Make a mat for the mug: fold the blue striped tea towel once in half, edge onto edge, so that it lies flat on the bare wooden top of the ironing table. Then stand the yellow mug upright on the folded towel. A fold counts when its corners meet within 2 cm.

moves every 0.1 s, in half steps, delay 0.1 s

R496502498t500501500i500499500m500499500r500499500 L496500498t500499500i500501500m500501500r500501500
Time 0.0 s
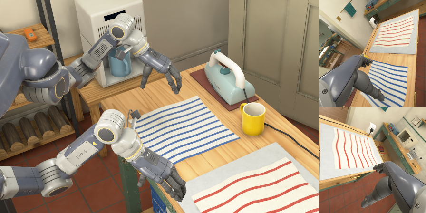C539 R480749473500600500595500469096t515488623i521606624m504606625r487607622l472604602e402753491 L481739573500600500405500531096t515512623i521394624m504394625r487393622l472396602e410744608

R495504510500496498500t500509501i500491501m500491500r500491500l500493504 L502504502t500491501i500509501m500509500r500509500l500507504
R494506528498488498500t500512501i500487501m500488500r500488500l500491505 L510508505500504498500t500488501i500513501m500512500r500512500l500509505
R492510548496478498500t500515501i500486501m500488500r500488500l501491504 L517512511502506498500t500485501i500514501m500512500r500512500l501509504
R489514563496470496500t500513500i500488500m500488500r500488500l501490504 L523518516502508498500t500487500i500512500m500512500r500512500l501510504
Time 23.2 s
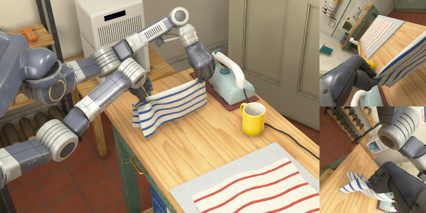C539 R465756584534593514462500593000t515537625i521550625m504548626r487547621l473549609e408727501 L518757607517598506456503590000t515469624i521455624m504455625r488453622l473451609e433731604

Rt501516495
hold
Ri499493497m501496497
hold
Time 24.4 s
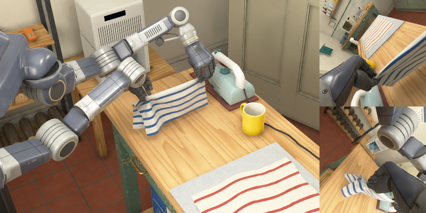C539 R465756584534593514462500593000t515537625i521550625m504548626r487547621l473549609e408727501 L518757607517598506456502590000t515469624i521455624m504455625r488453622l473451609e433731604

hold
hold
hold
hold
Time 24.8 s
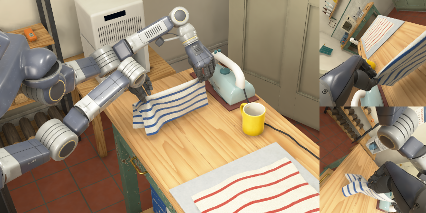C539 R465756584534593514462500593000t515537625i521550625m504548626r487547621l473549609e408727501 L518757607517598506456502590000t515469624i521455624m504455625r488453622l473451609e433731604

hold
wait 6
R485510507 L480510521
R475522516 L463520539
R473532512 L461528537
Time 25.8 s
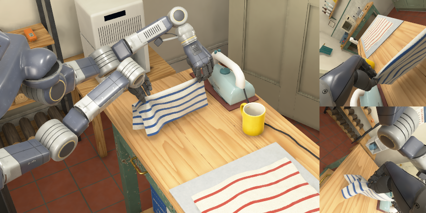C539 R463758585534593514462499593000t515537625i521550625m504548626r487547621l473549609e407727501 L516759610517598506456502590000t515469624i521455624m504455625r488453622l473451609e432731605

R482534501500500500500 L470530520
R496538478 L489534491
R509538457 L507536462e496520494
R525528442 L525524440e509514489
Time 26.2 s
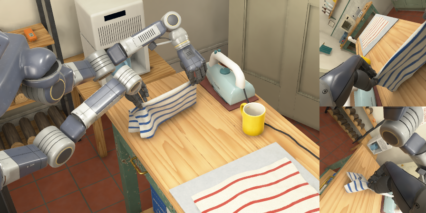C539 R461765584533593514462500593000t515537625i521550625m504548626r487547621l473549609e405734501 L511766612517598505456503590000t515469624i521455624m504455625r488453622l473451609e428736605

R533514434 L536510429e523508484
R537506431500498502500 L544506423e532504480
R539510431498498502500 L546510423
R539522435498498502500 L544520427
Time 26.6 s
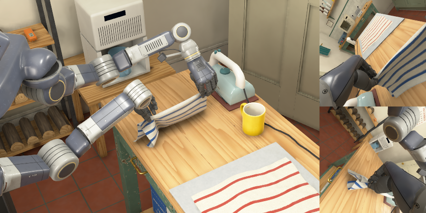C539 R469768569533593514462499592000t515537625i521550625m504548626r487547621l473549609e407741495 L520769597517598506456502590000t515469624i521455624m504455625r488453622l473451609e431739602

R535538440498496502500 L541536431
R532550444498496502500 L537548437
R530554448500496502500e518502479 L535554440
R528558450500496502500 L532556444
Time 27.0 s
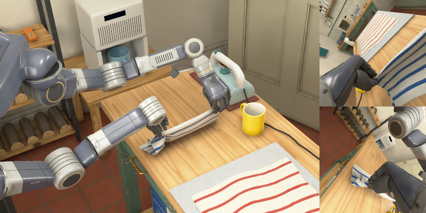C539 R478777557531594514459500591000t515537625i521550625m504548626r487547621l473549609e411744489 L530777583516598506456502590000t515469624i521455624m504455625r488453622l473451609e438742596

R528558452 L533556442
R530550448498498502500 L533550440
R530540446498496502500 L533540440
R528528450 L530528446
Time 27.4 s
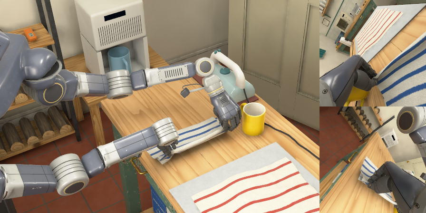C539 R485788546529595514457500590000t515537625i521550625m504548626r487547621l473549609e415745484 L538789570516598506456502590000t515469624i521455624m504455625r488453622l473451609e444745588

R521518458 L526516454
R514510469 L517508467
R508506479 L510504479
R503504490 L503502488
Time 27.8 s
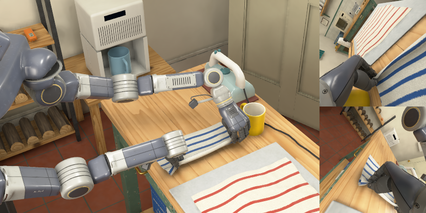C539 R490792538529595514456500590000t515537625i521550625m504548626r487547621l473549609e419744479 L543792561517598506456502590000t515469624i521455624m504455625r488453622l473451609e449745582

R498502496
hold
hold
R496500498i499493498l499501500 Lm500499500l499499500
R498498496t500506497i500503500m500506500r499509502l497509502 L498498498t500507502i501487504m499486504r498487503l495488503
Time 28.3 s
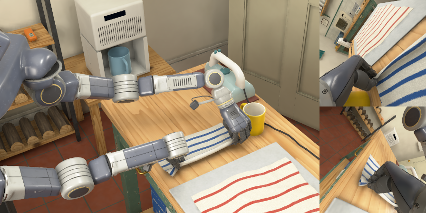C539 R490792537529595514456500590000t515537625i521550625m504548626r487547621l473549609e420743479 L544792561517598506456502590000t515469624i521455624m504455625r488453622l473451609e450744581

R498498494t500487500i500523503m500520501r499522502l496521503 L498498494t500527503i501467506m499460505r497465505l494467502
R501500492t500472499i500529500m500531501r500533501l500533500 L501498490t500538500i500447502m500451502r497448500l499454495
R501500490t500471500m500529499r501527499l502527498 L501500488t500532497m501458497r501462498l503464493
R501498488t500482499i500515497 L503498486i499473495r503481497l503480493
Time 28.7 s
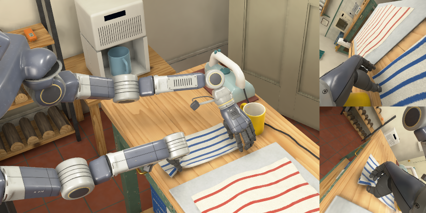C539 R491792536529595514456500590037t515521625i521574627m504572627r486574623l470576611e420743478 L544792559517598506456502590071t515499626i521414629m503412629r484410626l468412610e450744580

R501496488i500508499r501507499l502507498 L503494486i500489497m501490497r503490497l503491495
R501492488 L503490488r501494498l502495497e510486499
R501478490 L501480490e508484505
R498466494 L499466490l501500500
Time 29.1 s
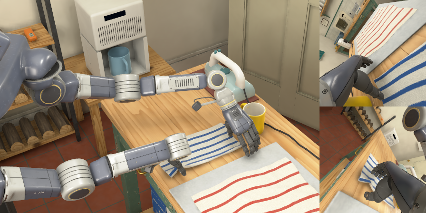C539 R492791534529595514456500590060t515509624i521584626m504584625r488585622l472587609e421743478 L546791557517598506456502590096t514510624i521396625m504396625r487396622l472398603e452743580

R495448492 L497448492500498500500
R487436485 L496436496498492500500
R478434472 L498434506496480500500
R467442461 L499440514494472502500
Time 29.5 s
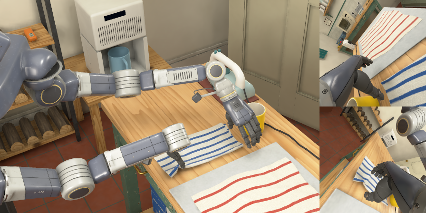C539 R491778532529595514456500590060t515509624i521585626m504584625r488585622l473587609e420744478 L546779556517598505452503588096t515510624i521396625m504396625r487395622l472398603e452740582

R458452453 L502448522492466501500
R452462446 L504454524492466501500
R448474444e478530498 L508462529494466502500e495480516
R446480442 L510470529494464502500e497482514
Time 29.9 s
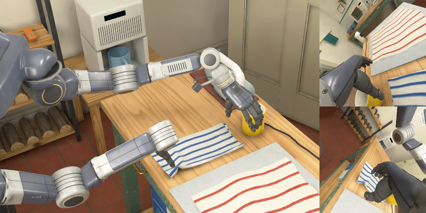C539 R482768521529595514456500590060t515509624i521585626m504584625r488585622l473587609e416751478 L547768561514599504432507573096t515510624i521396625m504396625r487395622l472398603e450738586

R450484446 L512476531492464501500e499484510
R456488450 L516480531492466501500
R465494463 L519484534494466502500
R476498474 L521488534494466502500
